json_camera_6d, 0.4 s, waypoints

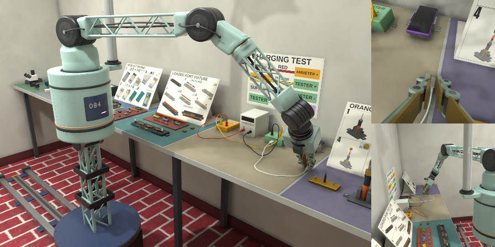R 524 175 1387, 37 61 70, 78 20 -59, 11. Base. Camera 670, -1 -94 -34
{"arm": {"position": [0.524, 0.175, 1.387], "rotation": [0.502, -0.764, 0.406, 0.783, 0.201, -0.589], "gripper": 0.011}, "base": [0.000, 0.000, 0.000]}

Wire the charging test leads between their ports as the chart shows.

{"arm": {"position": [0.524, 0.162, 1.384], "rotation": [0.502, -0.763, 0.407, 0.782, 0.200, -0.591], "gripper": 0.000}, "base": [0.000, 0.000, 0.000]}
